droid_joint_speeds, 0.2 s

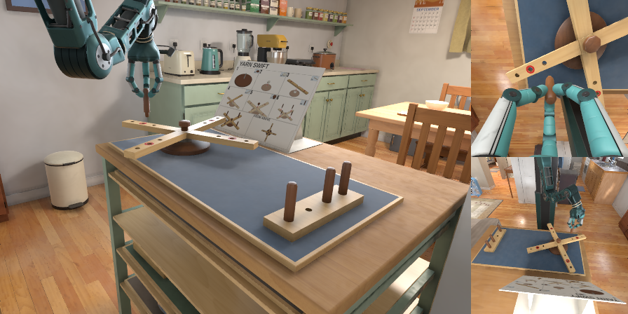R joints -40 14 109 15 -86 160, 385 289 178, 0 0 -100, -44 -90 1, 12, tips 0 -12 151, 13 8 152, -13 8 151. Torso joints 823. Base. Camera -2 -661 332, 58 74 -34, 79 -61 4

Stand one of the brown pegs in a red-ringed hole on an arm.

[-0.35, 0.25, -0.45, -0.14, 0.22, 0.11, 0.89, 0.000, 0.000, 0.000, 0.000, 0.000, 0.000, 0.000, 0.000, 0.000, 0.000, 0.000, 0.000, 0.00]
